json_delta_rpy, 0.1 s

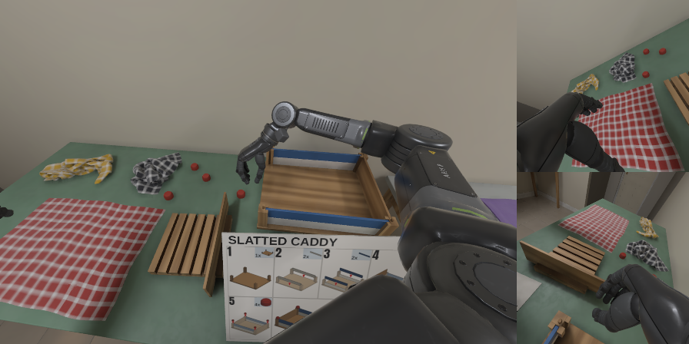R 448 -191 181, -29 10 -95, 45 89 -4, 15, tips 15 32 125, 22 62 125, 4 61 125, -12 63 122, -28 64 109. L 401 338 313, 0 0 -100, -98 17 0, 96, tips 15 12 123, 21 -106 124, 4 -106 125, -13 -107 122, -28 -104 102. Base. Head -25 45. Camera 65 -34 627, 64 -30 -71, -42 -91 0

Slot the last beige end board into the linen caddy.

{"right": {"position": {"x": -3.3, "y": 18.7, "z": -0.7}, "rotation": {"roll": 0.1, "pitch": 0.4, "yaw": 0.0}}}
